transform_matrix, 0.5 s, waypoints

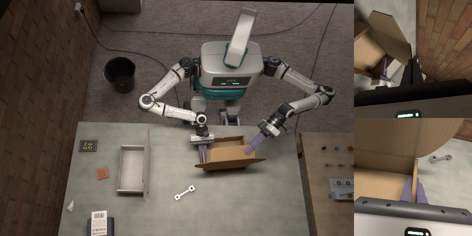R 543 -155 27, 79 6 -61, 7 -100 0, 9. L 545 35 261, 61 -66 -44, 62 5 78, 2. Base. Camera 895 -317 1518, -39 1 -92, 2 100 1
right matrix: 0.607 0.073 0.791 0.543 0.043 -0.997 0.059 -0.155 0.794 -0.002 -0.608 0.027; gripper: 0.009
left matrix: 0.497 0.618 0.609 0.545 0.747 0.052 -0.663 0.035 -0.441 0.785 -0.436 0.261; gripper: 0.002
base: 0.000 0.000 0.000

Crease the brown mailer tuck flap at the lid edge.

right matrix: 0.577 0.084 0.812 0.544 0.045 -0.996 0.071 -0.154 0.815 -0.005 -0.579 0.019; gripper: 0.000
left matrix: 0.538 0.529 0.656 0.545 0.754 0.046 -0.655 0.029 -0.377 0.847 -0.374 0.249; gripper: 0.000
